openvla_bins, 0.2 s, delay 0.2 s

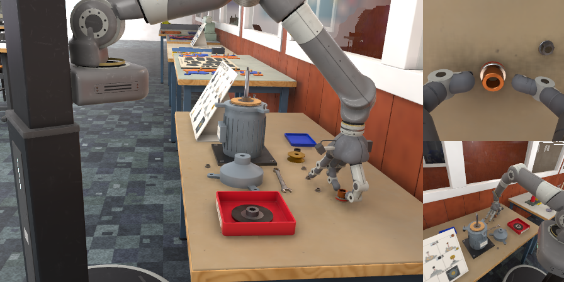R 363 145 1124, -4 95 31, -24 -31 92, 44, tips 0 -35 158, 30 122 160, 0 32 160, -30 122 159. Base. Camera 488, 4 -95 -31

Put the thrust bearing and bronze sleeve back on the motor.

128 128 128 128 128 128 74 128 128 128 128 128 128 128 128 128 128 128 128 128 128 128
